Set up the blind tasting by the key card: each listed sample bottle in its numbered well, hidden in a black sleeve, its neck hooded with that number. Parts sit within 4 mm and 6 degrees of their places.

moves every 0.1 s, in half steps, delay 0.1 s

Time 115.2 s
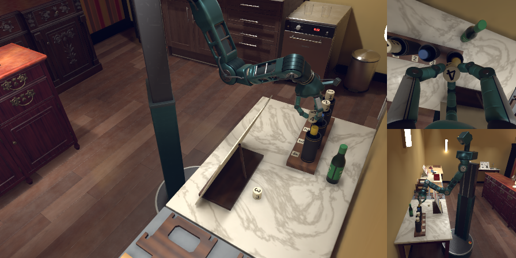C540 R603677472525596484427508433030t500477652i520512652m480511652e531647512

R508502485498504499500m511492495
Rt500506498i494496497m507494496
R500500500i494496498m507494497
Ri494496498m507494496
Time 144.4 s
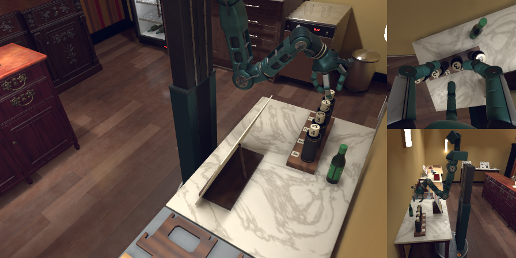C540 R620659486529595485405527486054t500464652i531518652m470518652e546656515

R507484499
hold
R500498500
hold
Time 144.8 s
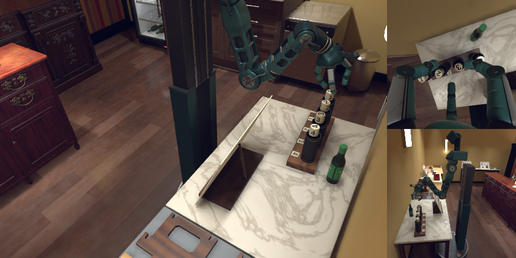C540 R622654485529594485405527485060t500462652i533519652m467519652e550655512

hold
hold
hold
hold
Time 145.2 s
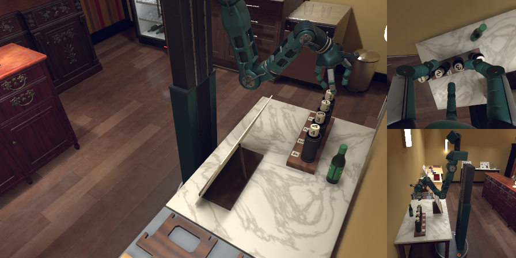C540 R622654485529594485405527485060t500462652i533519652m467519652e550655512

hold
hold
hold
hold
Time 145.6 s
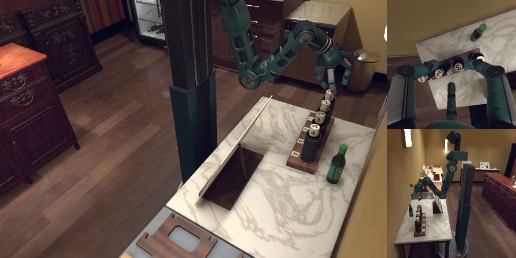C540 R621654485529594485405527485060t500462652i533519652m467519652e550655512

done
